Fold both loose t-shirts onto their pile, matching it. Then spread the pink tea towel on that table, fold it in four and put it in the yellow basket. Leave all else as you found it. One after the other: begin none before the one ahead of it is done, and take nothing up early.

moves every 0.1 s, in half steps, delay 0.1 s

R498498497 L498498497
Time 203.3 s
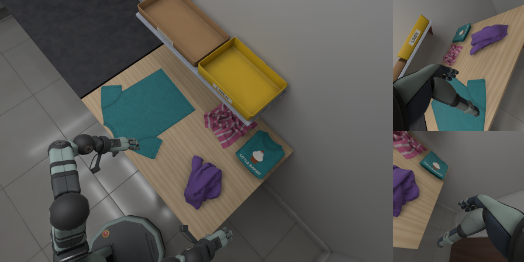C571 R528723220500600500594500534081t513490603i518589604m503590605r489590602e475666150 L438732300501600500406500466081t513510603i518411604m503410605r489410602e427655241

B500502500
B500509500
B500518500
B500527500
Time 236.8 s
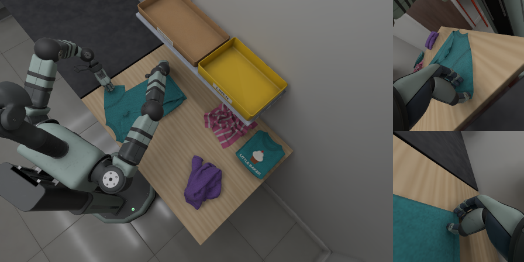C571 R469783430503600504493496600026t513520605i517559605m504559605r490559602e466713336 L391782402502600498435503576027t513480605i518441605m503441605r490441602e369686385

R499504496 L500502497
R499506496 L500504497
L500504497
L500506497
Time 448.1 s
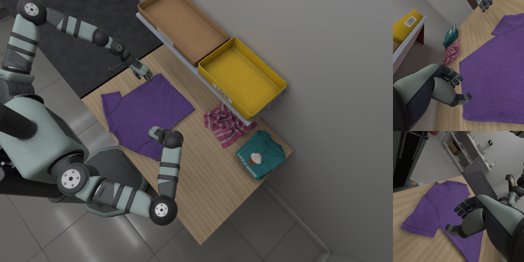C571 R468750319497600502420497560034t513516604i518563605m503563605r489563602e483691244 L451746397504600501407503537034t512484605i518437605m503438605r489437602e368663406

R496476521i500501500m500501500 L567480511503490498500i500501500r500500499
R496478521500496500500 L563482511503490498500t500501500i500499500r500499500
R495482519500496500500 L559486510502492499500i500499500
R495484517 L549488510502492499500
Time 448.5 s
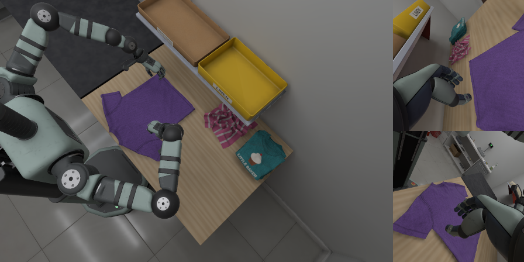C571 R468745324497600501418496557035t513516604i518563605m503564605r489563602e485689249 L466742399505600503405504530035t512484605i517437605m503437605r489437602e378664402

R497488512499498498500 L535492508
R497492505 L521494504502496499500
hold
R496498501
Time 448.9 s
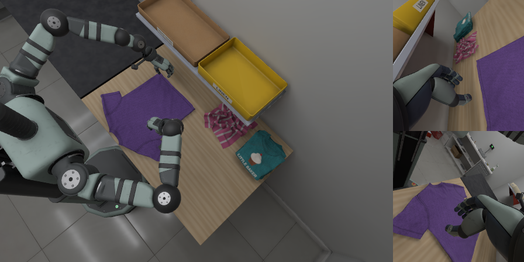C571 R468743326497600501417497556035t513516604i518564605m503564605r489564602e485688251 L473741401505600504404503527036t512485605i517436605m503437605r489436602e383666399

hold
L496498501
hold
hold
L496498501
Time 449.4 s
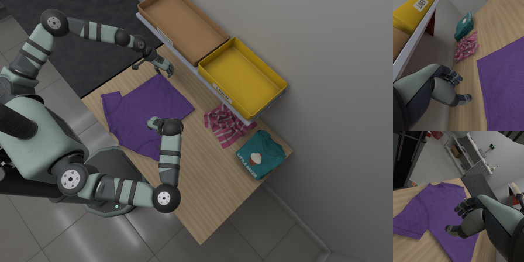C571 R468743326497600501417497556035t513516604i518564605m503564605r489564602e485688251 L473741401505600504404504527036t512485605i517436605m503437605r489436602e383666399

L494498502
hold
hold
hold
B500502495
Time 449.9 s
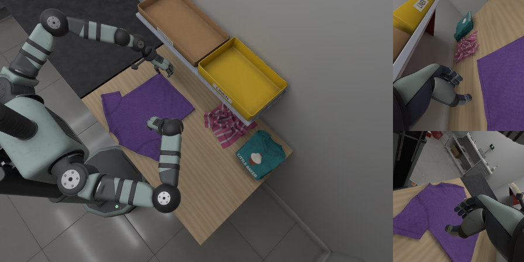C571 R467743326497600501417497556035t513516604i518564605m503564605r489564602e485688251 L473741401505600504404504527036t512485605i517436605m503437605r489436602e382666399

B501506482
B501511465
B502517450
B502520440
